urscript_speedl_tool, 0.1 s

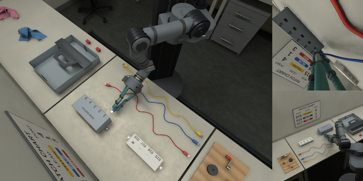R -138 843 347, -63 34 -70, 23 94 26, 18. Base. Camera 899, -2 88 48, 100 2 0

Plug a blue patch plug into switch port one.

speedl(in_tool([0.003, -0.014, 0.039, 0.04, -0.01, 0.02]), a=5)
rq_move(238)
set_base([0.000, 0.000, 0.00])
